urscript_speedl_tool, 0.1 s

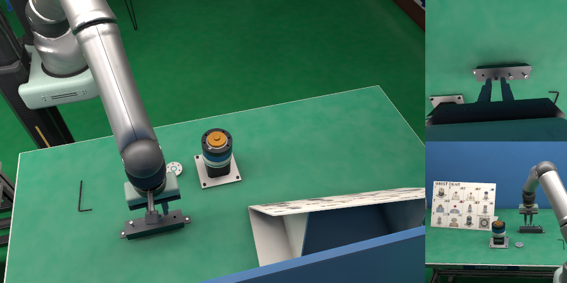R -139 758 377, 0 100 0, -97 0 -26, 20. Camera 827, -1 79 61, 100 2 0

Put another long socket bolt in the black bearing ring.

speedl(in_tool([0.005, -0.010, 0.013, 0.00, 0.00, 0.00]), a=5)
rq_move(209)
